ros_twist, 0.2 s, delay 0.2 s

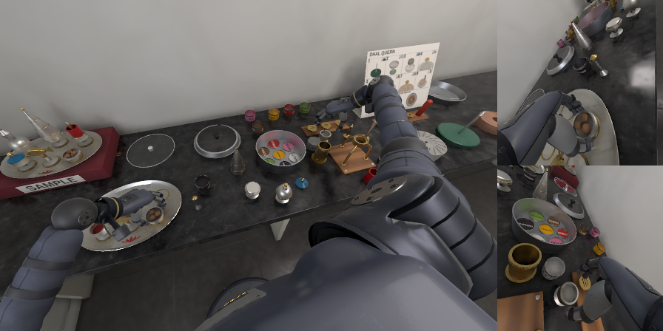R 434 -676 84, 0 0 -100, 83 56 0, 66, tips 15 6 124, 24 87 126, 6 87 125, -10 40 66, -21 39 59. L 494 79 30, 1 0 -100, -47 88 0, 51, tips 16 -13 124, 24 -79 125, 7 -78 126, -10 -43 56, -22 -41 51. Base. Head -34 52. Camera 113 -42 605, 51 -35 -79, -56 -83 0

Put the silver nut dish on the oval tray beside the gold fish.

right_twist: {linear: {x: -0.001, y: -0.002, z: -0.075}, angular: {x: 0.00, y: 0.00, z: 0.00}}
right_gripper: {position: 0.065}
right_thumb: {thumb_x: 0.000, thumb_y: 0.000, thumb_z: 0.000}
right_index: {index_x: 0.000, index_y: 0.000, index_z: 0.000}
right_middle: {middle_x: 0.000, middle_y: 0.000, middle_z: 0.000}
right_ring: {ring_x: 0.000, ring_y: 0.000, ring_z: 0.000}
right_little: {little_x: 0.000, little_y: 0.000, little_z: 0.000}
left_twist: {linear: {x: 0.000, y: 0.000, z: 0.000}, angular: {x: 0.00, y: 0.00, z: 0.00}}
left_gripper: {position: 0.036}
left_thumb: {thumb_x: 0.000, thumb_y: 0.000, thumb_z: 0.000}
left_index: {index_x: 0.000, index_y: 0.000, index_z: 0.000}
left_middle: {middle_x: 0.000, middle_y: 0.000, middle_z: 0.000}
left_ring: {ring_x: 0.000, ring_y: 0.000, ring_z: 0.000}
left_little: {little_x: 0.000, little_y: 0.000, little_z: 0.000}
cmd_vel: {linear: {x: 0.000, y: 0.000}, angular: {z: 0.00}}
head: {pan: 0.00, tilt: 0.00}
